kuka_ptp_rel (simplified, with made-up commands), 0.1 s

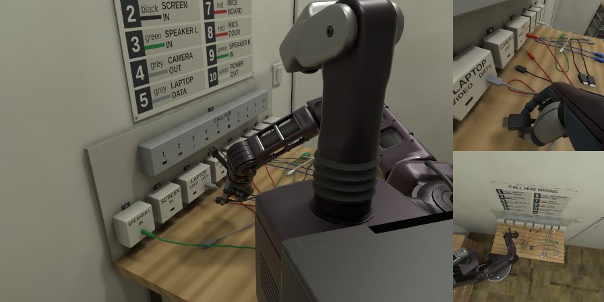R joints 109 14 -121 102 -115 63 -21, 543 38 935, 21 50 -84, 66 -71 -26, 6, tips 8 27 104, 18 53 106, 6 38 52, -8 36 46, -18 35 42. Torso joints 626. Base. Camera -242 187 1422, 90 -18 -40, -22 -97 -5

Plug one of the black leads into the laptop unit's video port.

PTP_REL {A1 -0.09, A2 -1.47, A3 -1.45, A4 1.32, A5 -2.28, A6 2.52, A7 2.02}
GRIP(0.0)
